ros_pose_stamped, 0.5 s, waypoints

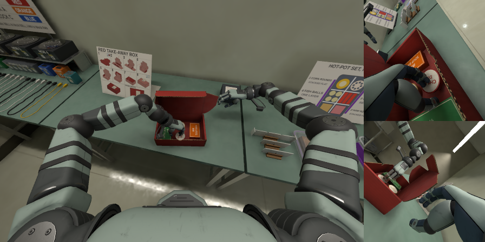R 581 -220 962, 4 53 -85, 6 84 53, 36, tips 12 15 104, 20 63 105, 6 64 105, -8 34 56. L 456 32 859, -3 12 -99, -23 96 13, 33, tips 13 -16 104, 20 -61 105, 5 -62 105, -8 -34 56. Base. Head 0 54. Camera 127 -1 1434, 59 0 -81, 0 -100 0
right_pose: {position: {x: 0.5808, y: -0.2198, z: 0.9623}, orientation: {x: 0.034, y: 0.960, z: 0.278, w: 0.010}}
right_gripper: {position: 0.0359}
right_thumb: {thumb_x: 0.0124, thumb_y: 0.0149, thumb_z: 0.1043}
right_index: {index_x: 0.0200, index_y: 0.0632, index_z: 0.1054}
right_middle: {middle_x: 0.0057, middle_y: 0.0636, middle_z: 0.1052}
right_ring: {ring_x: -0.0082, ring_y: 0.0338, ring_z: 0.0559}
left_pose: {position: {x: 0.4559, y: 0.0321, z: 0.8589}, orientation: {x: 0.118, y: -0.991, z: -0.063, w: 0.005}}
left_gripper: {position: 0.0330}
left_thumb: {thumb_x: 0.0130, thumb_y: -0.0156, thumb_z: 0.1042}
left_index: {index_x: 0.0201, index_y: -0.0609, index_z: 0.1046}
left_middle: {middle_x: 0.0051, middle_y: -0.0615, middle_z: 0.1047}
left_ring: {ring_x: -0.0083, ring_y: -0.0337, ring_z: 0.0557}
base: {forward: 0.0000, left: 0.0000, turn_left: 0.000}
head: {pan: 0.002, tilt: 0.942}

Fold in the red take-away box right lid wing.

right_pose: {position: {x: 0.5912, y: -0.1813, z: 0.9418}, orientation: {x: 0.027, y: 0.954, z: 0.298, w: 0.006}}
right_thumb: {thumb_x: 0.0125, thumb_y: 0.0148, thumb_z: 0.1045}
right_index: {index_x: 0.0200, index_y: 0.0631, index_z: 0.1054}
right_middle: {middle_x: 0.0052, middle_y: 0.0640, middle_z: 0.1055}
right_ring: {ring_x: -0.0084, ring_y: 0.0338, ring_z: 0.0563}
left_pose: {position: {x: 0.4550, y: 0.0342, z: 0.8497}, orientation: {x: 0.118, y: -0.991, z: -0.068, w: 0.007}}
left_gripper: {position: 0.0363}
left_index: {index_x: 0.0199, index_y: -0.0647, index_z: 0.1052}
left_middle: {middle_x: 0.0055, middle_y: -0.0651, middle_z: 0.1054}
left_ring: {ring_x: -0.0083, ring_y: -0.0339, ring_z: 0.0559}
